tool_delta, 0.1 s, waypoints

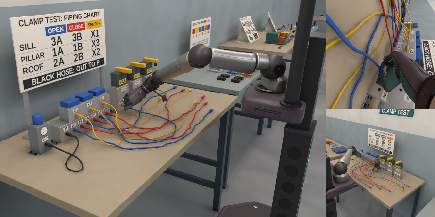R -177 643 1630, -55 72 43, -54 10 -84, 3, tips 15 34 107, 18 58 108, 6 45 62, -10 43 55, -22 42 51. Base. Camera 671, 1 37 93, 100 -2 0

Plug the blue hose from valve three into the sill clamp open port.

R490500510503503502497t502509496i502492495m500499501r500500500l500500499 B500499500
